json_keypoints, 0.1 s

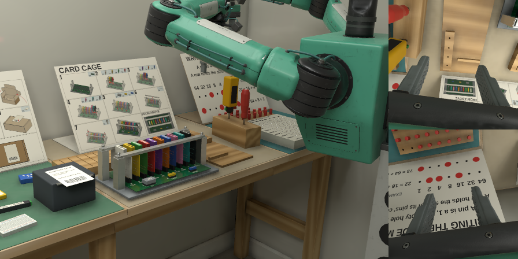R 683 -363 347, 0 0 -100, 21 98 0, 50. L 539 -55 276, 0 0 -100, 27 96 0, 66. Base. Camera -332 1298 549, 54 -79 -29, -82 -58 3
{"right": {"points": [684.0, -362.9, 466.7, 676.0, -397.7, 346.8, 690.9, -328.9, 346.5]}, "left": {"points": [538.3, -55.3, 395.6, 550.3, -13.5, 275.8, 526.9, -96.5, 275.5]}, "base": [0.0, 0.0, 0.000]}

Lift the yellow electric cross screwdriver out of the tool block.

{"right": {"points": [684.0, -362.8, 466.6, 676.0, -397.8, 346.8, 690.9, -328.9, 346.5]}, "left": {"points": [542.3, -108.5, 395.6, 555.3, -67.2, 275.7, 531.3, -150.0, 275.6]}}
